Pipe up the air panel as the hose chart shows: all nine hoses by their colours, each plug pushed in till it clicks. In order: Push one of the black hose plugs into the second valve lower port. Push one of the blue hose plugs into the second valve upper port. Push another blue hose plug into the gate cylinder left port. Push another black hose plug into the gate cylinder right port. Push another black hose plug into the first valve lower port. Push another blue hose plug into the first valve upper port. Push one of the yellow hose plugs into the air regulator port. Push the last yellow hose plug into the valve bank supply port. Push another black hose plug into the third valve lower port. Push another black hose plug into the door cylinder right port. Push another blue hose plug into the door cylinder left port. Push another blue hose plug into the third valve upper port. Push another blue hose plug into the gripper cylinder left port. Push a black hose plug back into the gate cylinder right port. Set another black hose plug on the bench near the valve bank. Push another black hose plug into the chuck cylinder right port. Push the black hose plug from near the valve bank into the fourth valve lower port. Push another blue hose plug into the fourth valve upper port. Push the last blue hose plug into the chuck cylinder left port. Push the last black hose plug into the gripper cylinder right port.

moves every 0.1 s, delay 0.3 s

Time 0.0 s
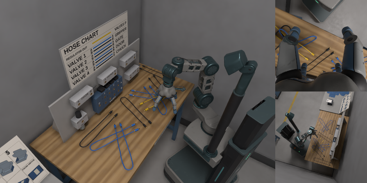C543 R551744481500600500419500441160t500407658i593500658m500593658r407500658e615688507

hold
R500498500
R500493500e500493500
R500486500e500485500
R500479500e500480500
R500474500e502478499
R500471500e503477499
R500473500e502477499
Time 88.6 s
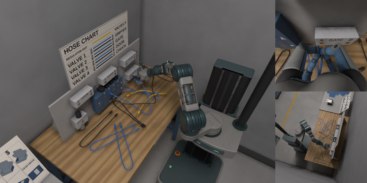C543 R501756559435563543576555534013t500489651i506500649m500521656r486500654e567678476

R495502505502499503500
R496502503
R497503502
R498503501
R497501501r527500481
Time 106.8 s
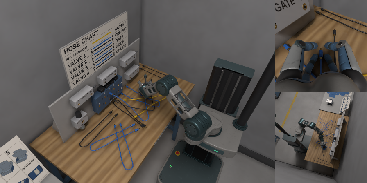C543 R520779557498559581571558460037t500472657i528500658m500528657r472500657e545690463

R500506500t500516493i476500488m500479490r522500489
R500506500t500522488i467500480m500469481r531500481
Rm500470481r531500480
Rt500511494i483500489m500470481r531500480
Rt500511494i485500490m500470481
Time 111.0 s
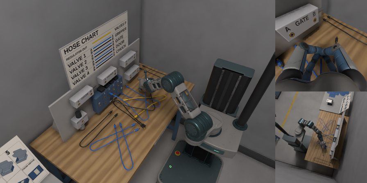C543 R516765557479558579579557479011t500488651i504500649m500518655r482500655e554679460

R494488500500482501500
R494488499501482501500
R494488499501482501500
R494489499500482501500
R494490500500482501500
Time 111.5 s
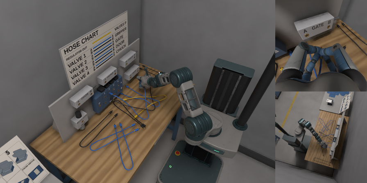C543 R513759556457556571581558503011t500488651i504500649m500518655r482500655e565674462

R494492501500482501500e514507515
R493497502500483501500
R492500504500484501500
R489503508500487501500
R487505510500491501500
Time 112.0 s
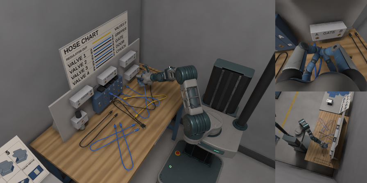C543 R508755555437555554576559528011t500488651i504500649m500518655r482500655e571675469

R487505508500495501500
R490504507
R494502504500499500500
hold
hold
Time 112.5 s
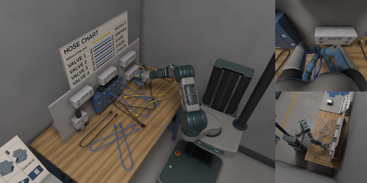C543 R502757559429554545570560539011t500488651i504500649m500518655r482500655e570681478

hold
hold
hold
hold
hold
hold
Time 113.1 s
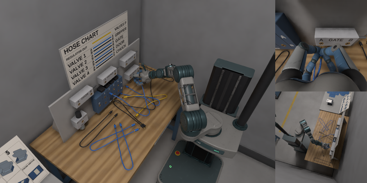C543 R502757560429554545570560539011t500488651i504500649m500518655r482500655e570681479

hold
hold
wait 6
R496499502
R493498504501499501500
R493498504
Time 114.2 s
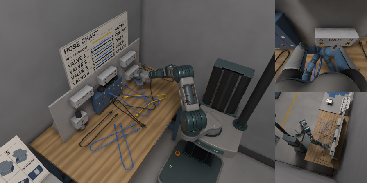C543 R502757560429554545570560539011t500488651i504500649m500518655r482500655e570681478

R495499504
R496501503500499500500
R497503502
R498503501
R498502501
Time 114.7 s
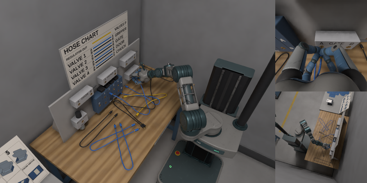C543 R498757562428553544569560541011t500488651i504500649m500518655r482500655e568683480

R498500501
R498499501
R498499501
hold
hold
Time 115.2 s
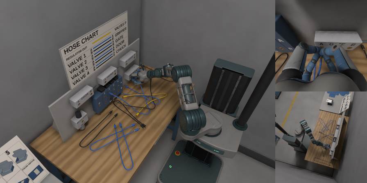C543 R498757562428553544569560541011t500488651i504500649m500518655r482500655e568683481

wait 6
R497499501501500502500
R495499502502500503500
R493499504
R491499505
R491499505501500501500
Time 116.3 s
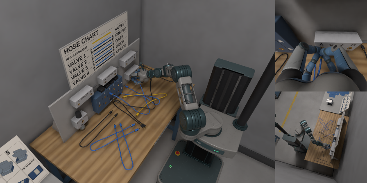C543 R497757562427552545568561541011t500488651i504500649m500518655r482500655e568684482

R492498505
R494499503
hold
R496499501
R498499500
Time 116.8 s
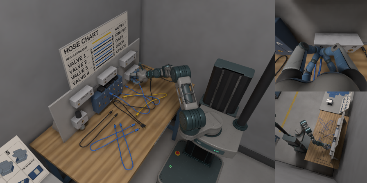C543 R496757563427551545568561541011t500488651i504500649m500518655r482500655e567685482

hold
hold
hold
hold
hold
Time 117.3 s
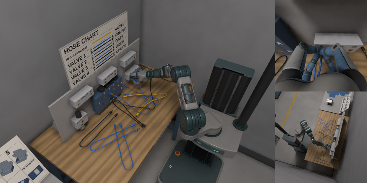C543 R496757563427551545568561541011t500488652i504500649m500519655r482500655e567685482

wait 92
R499499500t500510495i487500491m500471482r529500482
R500499499t500501499i500500499m500484491r516500491
R501499499t500489504i517500506m500502500r498500500
R503499498t500484505i523500508m500509502r490500502
R506498496t500485505m500510502r489500502
R507497495t500486504i512500504m500509502r490500502
R507494495t500491503i507500502m500504501r496500501
R509489494500501500500t500498501i503500501m500500501
R513481492500504500500t500502500m500499500r501500500
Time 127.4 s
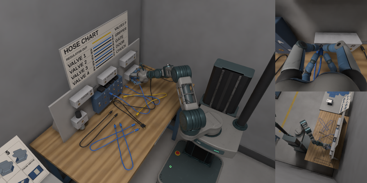C543 R498756562426550545567561542038t500472657i526500657m500528657r472500657e569684481

R516477493499508499500
R516480499499512499500t500502499
R516487507499516499500
R517495517499518499500t500501500
R518499523499518498500
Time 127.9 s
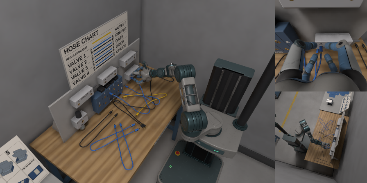C543 R504748559431551551571561536039t500470658i529500657m500529657r471500657e571675472

R520502527498519498500
R520502527498519499500
R521503526499519499500e490506503
R522503525499519499500e490507503
R521503524499519499500
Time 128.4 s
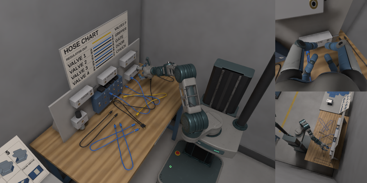C543 R516747571454554570580560506038t500472658i529500657m500529657r471500657e568673469

R520505524499519499500
R517510520499519499500
R515516514498519499500
R512523508498519499500
R510529505499519499500
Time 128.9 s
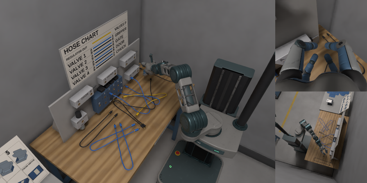C543 R527749584478556580578559480038t500472658i529500657m500529657r471500657e561677473

R508531504499517499500
R507531505499514499500
R506525505500509500500
R505518504500504500500
hold
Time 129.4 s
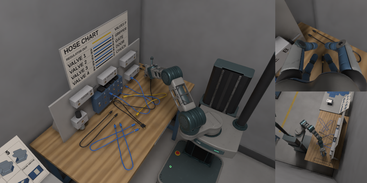C543 R533762588504559581568558455038t500472658i529500657m500529657r471500657e551688480

R501503500
hold
hold
R499507498500499500500
R499515496500497500500
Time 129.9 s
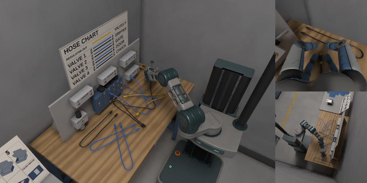C543 R535769589509559580565557451038t500472658i529500657m500529657r471500657e549691482

R499520495500497500500
R500520496500497500500
R499516498
R500511499
R500507500
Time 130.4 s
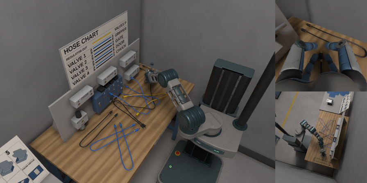C543 R534775587506559581567557453038t500472658i529500657m500529657r471500657e550694482

R500507499t500506500i494500500m500494500r506500500
R500508499t500503499i497500499m500498499r503500499
R500507500t500509496i486500494m500489495r512500495
R500506500t500516492i475500487m500479489r521500489
Rt500522488i467500480m500470482r531500481
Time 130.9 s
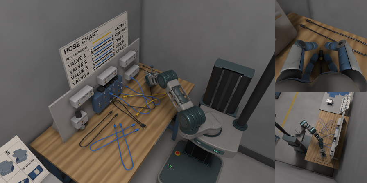C543 R534779587505558581567558454030t500475658i527500658m500524656r476500656e549696483

Rt500517491m500470482
R500503500t500510494i485500490m500471482r529500481
hold
hold
R500500500
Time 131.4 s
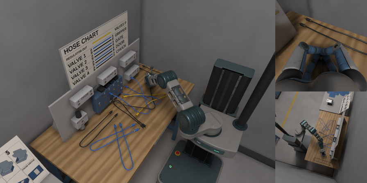C543 R534781587505559581567558454010t500489651i506500648m500518654r482500654e549697484

R500495500
R499486500
R500478500
R500477500t500511494i485500490m500469480r528500482
R500480500m500471481r526500483
R500488500
Rr526500482
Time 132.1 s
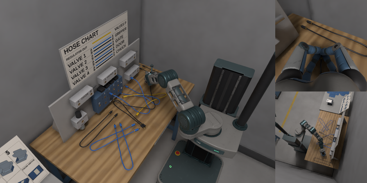C543 R534774587505559581568557454009t500489651i506500648m500517654r485500653e550692481

hold
hold
hold
hold
hold
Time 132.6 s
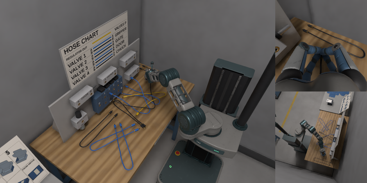C543 R534770587505559581567557454009t500489651i505500648m500517654r485500653e551690481

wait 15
R499497499500497500500
R498495498500494500500
R496492496499489500500
R494490495499485500500
R493488494499482500500
R492488494498481500500
R492488494498481500500
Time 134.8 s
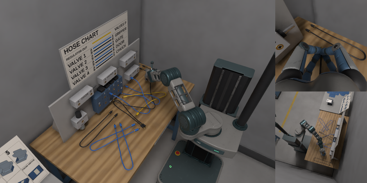C543 R533768586496559580573557462009t500489651i505500648m500517654r485500653e556686479

R493488494499481500500
R494488494499481500500
R495489493498481500500
R494489493498480500500
R494489494499480500500
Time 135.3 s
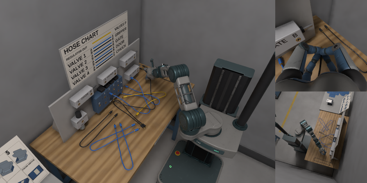C543 R527761582468561572583556490009t500489651i505500648m500517654r485500653e566679479

R494489494499481500500
R494491495498481500500
R494494497498481500500
R493498501499481500500
R489502505499484500500
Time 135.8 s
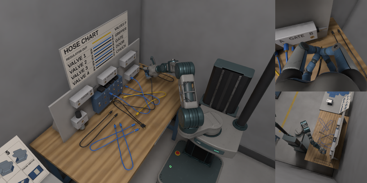C543 R524755578448563558582555515008t500489651i505500648m500516654r485500653e573678483

R486504509499488500500e500518523
R485505510500493500500e496514518
R488505508500497500500e495509512
R493503505
hold
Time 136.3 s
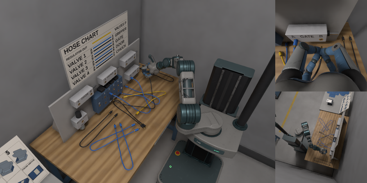C543 R518756580435564541576554536008t500489651i505500648m500516654r485500653e574684494

R500499500
hold
hold
hold
hold
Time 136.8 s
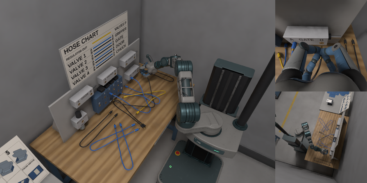C543 R515757582434564540575555537008t500489651i505500648m500516654r485500653e573685496

hold
hold
Rr526500482
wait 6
R497498502498498496500
R494496504495497491500
R492495506495498491500
R493497505496499493500
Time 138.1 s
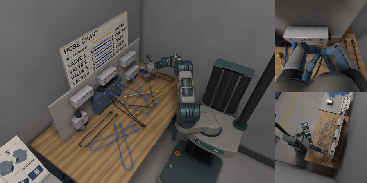C543 R514756582436567537577552537008t500489651i505500648m500516654r485500653e573685496

R496499503498499496500
R497502502
R497503501
R497502501500500500500
R498500501
